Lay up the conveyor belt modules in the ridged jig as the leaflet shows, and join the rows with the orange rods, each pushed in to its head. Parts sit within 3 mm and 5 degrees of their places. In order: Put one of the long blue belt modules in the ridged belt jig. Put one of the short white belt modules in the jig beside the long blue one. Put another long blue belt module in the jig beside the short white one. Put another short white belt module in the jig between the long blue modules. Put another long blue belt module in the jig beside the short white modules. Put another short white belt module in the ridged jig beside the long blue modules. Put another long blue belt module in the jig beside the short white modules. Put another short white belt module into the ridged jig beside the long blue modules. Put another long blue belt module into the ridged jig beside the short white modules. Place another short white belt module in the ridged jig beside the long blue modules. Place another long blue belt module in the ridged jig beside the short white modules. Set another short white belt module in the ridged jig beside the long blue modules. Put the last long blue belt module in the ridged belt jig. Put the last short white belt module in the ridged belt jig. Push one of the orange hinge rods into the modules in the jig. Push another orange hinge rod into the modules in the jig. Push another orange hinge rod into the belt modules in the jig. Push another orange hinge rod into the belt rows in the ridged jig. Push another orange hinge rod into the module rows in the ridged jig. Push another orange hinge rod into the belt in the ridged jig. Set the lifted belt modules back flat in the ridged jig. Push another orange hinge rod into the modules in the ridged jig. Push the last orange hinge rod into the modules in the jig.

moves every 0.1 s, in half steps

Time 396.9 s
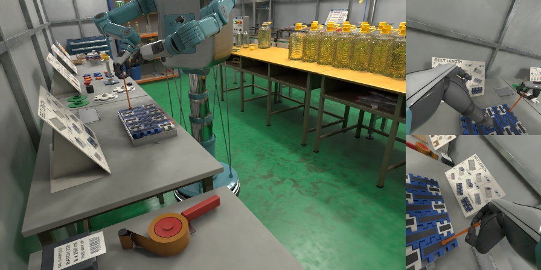C526 R395577582494600494449492414000t518536606i519553608m507545563e361515659 L445544503463555575591503542072t515512623i515394624m506456574e509513541

hold
hold
R500502500
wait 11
R500502500
hold
hold
hold
hold
hold
R500496500
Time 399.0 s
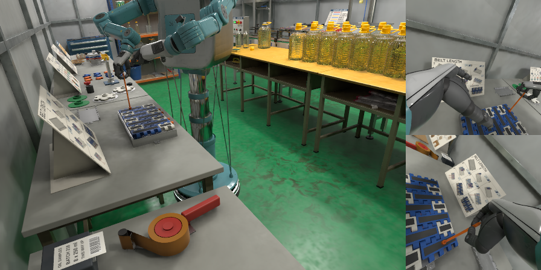C526 R395577582494600494449492414000t518536606i519553607m507545562e361515659 L445544503463555575591503542072t515512623i515394624m506456574e509513541

R500488500
R498476501501498502500
R494464502501496502500
R480458509500492500500
R462456519500486500500
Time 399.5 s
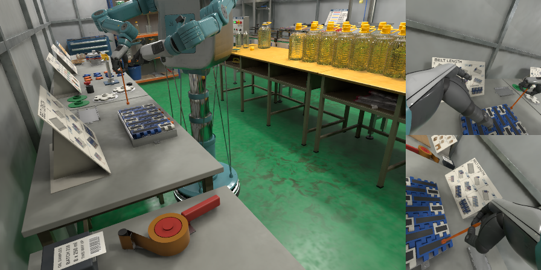C526 R392569584494600494453492412000t519536606i519553607m507545562e359511661 L445544503463555575591503542072t515512623i515394624m506456574e509513541

R445466528500482500500
R436476532500482500500
R434486533500482500500e486464578
R433490531499482498500
R435492531499484498500
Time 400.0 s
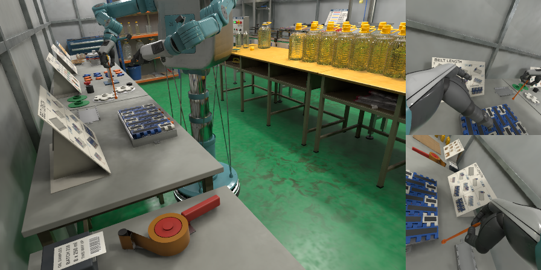C526 R375564592495600493468492405000t519536606i519553607m507545562e355502682 L445544503463555575591503542072t515512623i515394624m506456574e509513541

R437492532500486500500
R450494526
R462496519
R476498510
R485500506
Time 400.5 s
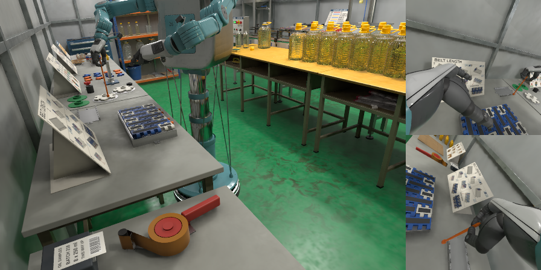C526 R365563597495600493473492404000t519536606i519553607m507545562e355499693 L445544503463555575591503542072t515512623i515394624m506456574e509513541

R493500503
hold
hold
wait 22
Ri500496499
hold
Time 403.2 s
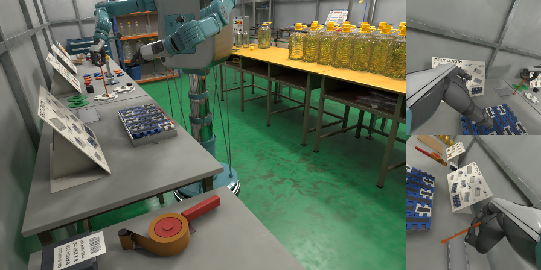C526 R364563598495600493473492404000t519536606i519553608m507545562e355499693 L445544503463555575591503542072t515512623i515394624m506456574e509513541

hold
hold
L500502500
R500498500 L500506500e500506500
L500510500e500514500
Re499506503 L500514500e500522500
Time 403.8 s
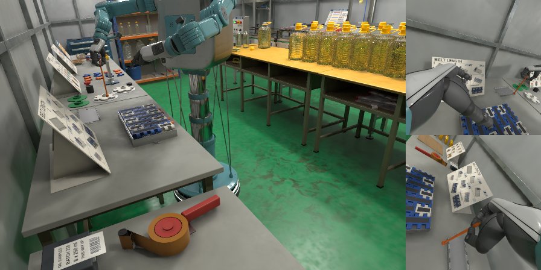C526 R364563598495600493473492404000t519536606i519553608m507545562e355499693 L445545503463555575591504542072t515512623i515394624m506456574e509515541

Re499508503 L500516500e500526500
Re499512503 L500520500e500530500
Re499516503 L500522500e500534500
R500498500e499518503 L500526500e502540499
Re500522504 L498530501e502544499
